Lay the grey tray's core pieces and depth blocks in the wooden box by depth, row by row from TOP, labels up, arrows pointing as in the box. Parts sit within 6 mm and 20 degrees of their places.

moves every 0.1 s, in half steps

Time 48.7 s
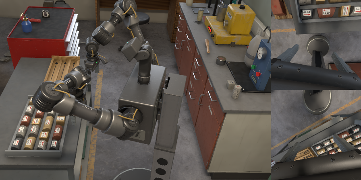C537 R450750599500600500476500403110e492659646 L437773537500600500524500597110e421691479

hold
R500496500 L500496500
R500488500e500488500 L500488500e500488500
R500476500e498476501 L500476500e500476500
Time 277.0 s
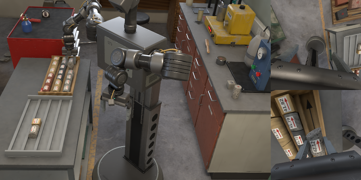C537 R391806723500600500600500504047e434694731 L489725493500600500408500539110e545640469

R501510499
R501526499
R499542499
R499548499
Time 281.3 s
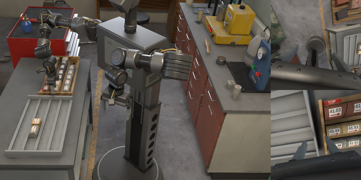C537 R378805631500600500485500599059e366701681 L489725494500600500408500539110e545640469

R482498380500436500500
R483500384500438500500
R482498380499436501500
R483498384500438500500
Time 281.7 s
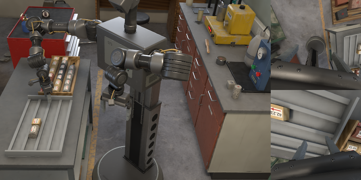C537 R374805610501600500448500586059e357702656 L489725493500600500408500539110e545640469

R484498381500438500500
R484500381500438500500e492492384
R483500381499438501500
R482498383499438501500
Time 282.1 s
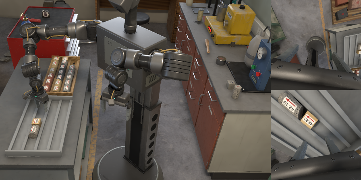C537 R370805583501600500413500550059e356702632 L489725493500600500408500539110e545640469

R483500381500436500500
R483504387500438500500
R485510397500444500500
R488516419499458501500
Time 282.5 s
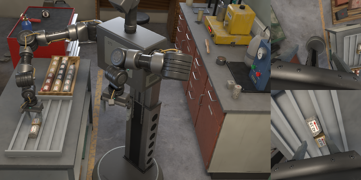C537 R367806559501600501400501509059e360702609 L489725493500600500408500539110e545640469

R492520446499472501500
R496514476499486501500
R499506493
hold
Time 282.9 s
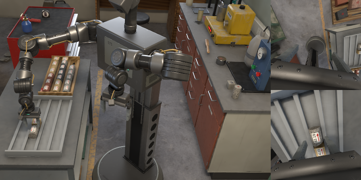C537 R366808552500600500400500496059e363704602 L489725493500600500408500539110e545640469

hold
hold
R500516500
R500534500
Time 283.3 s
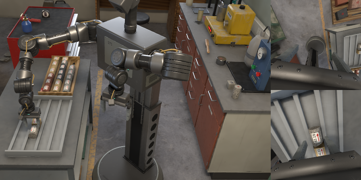C537 R366809552500600500400500496059e363704602 L489725493500600500408500539110e545640469

R499550501
R497552500
R499546501
R500530500
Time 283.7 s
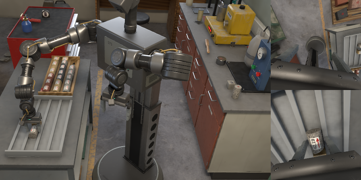C537 R366819552500600500400501496059e365711600 L489725493500600500408500539110e545641469

R501514499
hold
R500500500
R499500501500500500470
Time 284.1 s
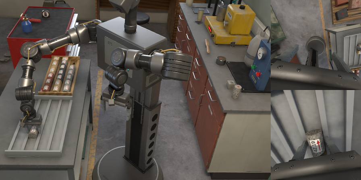C537 R366821552500600500400500496059e365713600 L489725493500600500408500539110e545640469

hold
R500500500
hold
hold
hold
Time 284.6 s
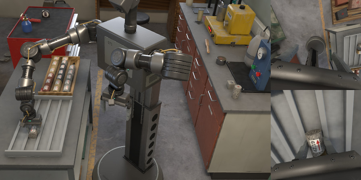C537 R366821552500600500400500496047e365713600 L489725493500600500408500539110e545641469

R500474500
R500446500499500501500e487454510
R499414499e482434518
R501402507500502500500
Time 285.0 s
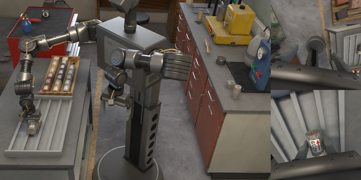C537 R366810552499600499400499496047e363705601 L489725493500600500408500539110e544640469

R507414541500520500500
R512438581500538500500
R514468610500552497500
R514484622500558497500
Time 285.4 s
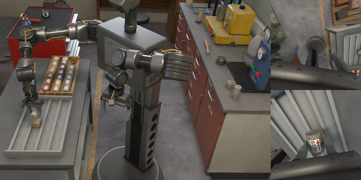C537 R368799568500600499403500523047e358698617 L489725493500600500408500539110e545641469

R515496626501560499500
R518498626500560500500e491500619
R519498625500560500500e500498616
R519498622501558499500
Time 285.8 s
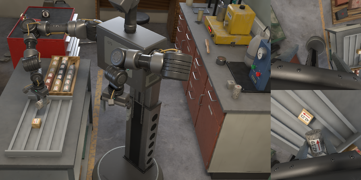C537 R371799594499600499421500561047e355698641 L489725493500600500408500539110e545640469

R517498625501558499500
R515498626500558500500
R516498625500560500500
R518500626501560499500
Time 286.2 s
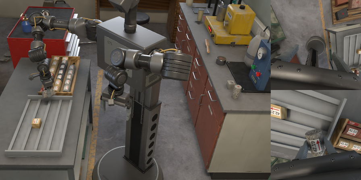C537 R374799619500600499453500588047e360698667 L489725494500600500408500539110e544640469

R518498623501558499500
R516498622500558500500
R516498622500560500500
R516498622500558500500
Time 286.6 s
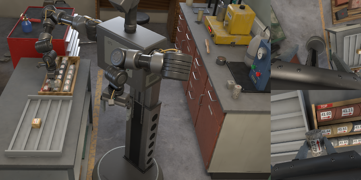C537 R377799644500600500493500600047e374697693 L489725493500600500408500539110e544640469

R516498622500558500500e599488608
R518498623503558500500e608492604
R516498622503558500500
R516498619500558500500
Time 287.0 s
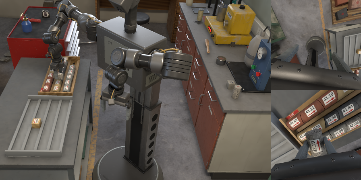C537 R381799669500600500533500594047e395695714 L489725494500600500408500539110e545640469

R516500625500560500500
R516498622500560500500e612488556
R516498622501558501500
R516498622501558501500
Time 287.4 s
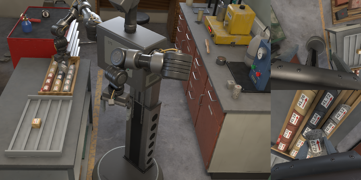C537 R384799694500600500569500572047e417692726 L489725494500600500408500539110e544640469

R516496622501558501500
R516498622500558500500e572494519
R515498623500558500500e561500513
R515502620500558500500e549504510
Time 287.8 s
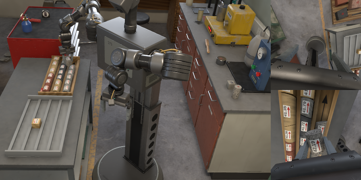C537 R387799717500600500590500543047e432690731 L489725493500600500408500539110e545641469

R515508617503556500500e534512506
R515518609503552500500
R510528578500538500500
R505532545500522500500
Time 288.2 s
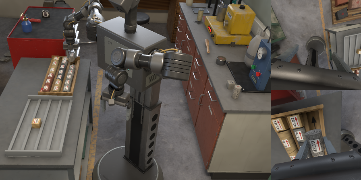C537 R390804739500600500600500507047e437694731 L489725494500600500408500539110e545640469

R501522518
R500508506503504500500
hold
hold
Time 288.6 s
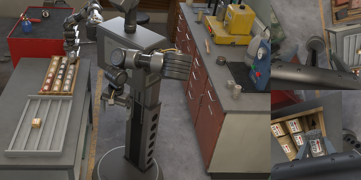C537 R390806740500600501600500504047e436697731 L489725494500600500408500539110e545640469

R501496499
hold
R501500499
R501508499497500500500
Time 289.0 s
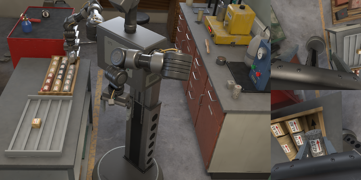C537 R390806740500600501600500504047e436697731 L489725494500600500408500539110e545640469

R501520499
R500530500
R499538499
R501538499
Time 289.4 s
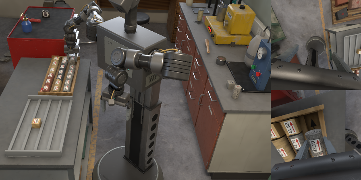C537 R390813740500600499600500504047e435701731 L489725494500600500408500539110e545640469

R501538496
R501532496
R500526497
R500518497
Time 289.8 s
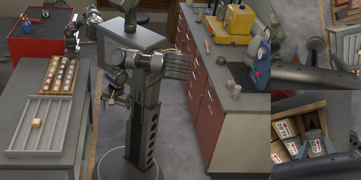C537 R390820740500600500600500504047e433707730 L489725494500600500408500539110e545640469

R500512497
hold
hold
hold
R500502500500500500512
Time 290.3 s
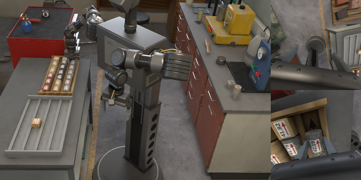C537 R390821739500600500600500504047e433708729 L489725493500600500408500539110e545640469

hold
hold
R500502500
hold
hold
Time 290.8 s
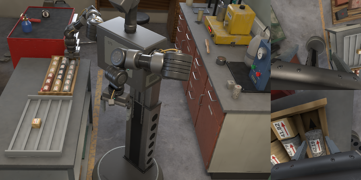C537 R390821739500600500600500504059e433708729 L489725493500600500408500539110e545640469

R500480500
R500460500
R501438501
R501430493500496500500e517450509
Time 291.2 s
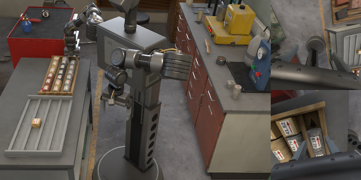C537 R390816740500600500600500504059e434703730 L489725494500600500408500539110e544640469

R496438465501480499500e513452504
R489458429500462500500
R483476401500448500500
R482490388500440500500
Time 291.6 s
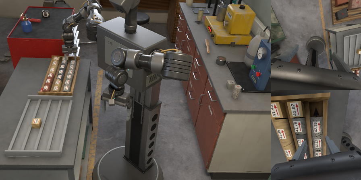C537 R389805730500600500598500521059e434694731 L489725494500600500408500539110e545640469

R482498383499438499500e451496490
R484500384499438499500e445502487
R482498383500436500500e435504483
R484498381500436500500e425508476
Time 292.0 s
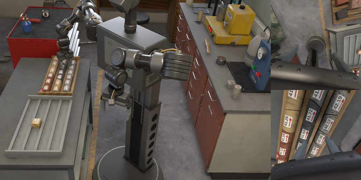C537 R384804704500600501576500565059e423694728 L489725494500600500408500539110e544640469

R482500380499436499500
R482500380499436499500
R482500383500438500500
R482498383499438501500
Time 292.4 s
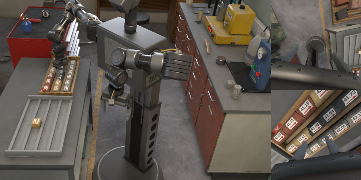C537 R381804679500600501539499592059e403695720 L489725494500600500408500539110e545641469

R482498385500438500500e390502423
R482498383500436500500e386500410
R483500381499438499500
R482502380499438499500
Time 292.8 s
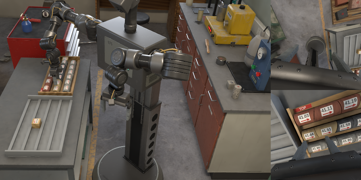C537 R378804659500600501501499600059e382696703 L489725494500600500408500539110e544640469

R482500380500436500500
R482498383500436500500
R483498384500438500500
R482500383500438500500
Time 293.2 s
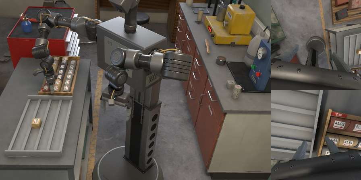C537 R374804631500600501453499588059e366700681 L489725493500600500408500539110e544640469

R482500380499436501500
R482498383497438500500e462500380
R482498383500438500500e468498380
R482498383500436500500e478502378
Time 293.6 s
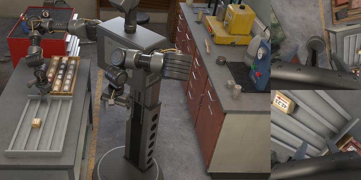C537 R370804610500600500423500563059e357701656 L489725493500600500408500539110e544640469

R483500384500438500500e486502384
R482500383500438500500
R483504387500440500500
R485508394499444501500
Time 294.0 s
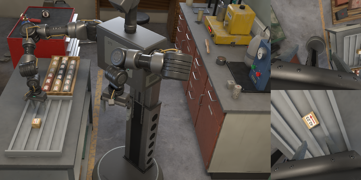C537 R366805583500600501402500518059e356701632 L489725493500600500408500539110e545640469

R488516419499458501500
R492520446499472501500
R496514476500486500500
hold
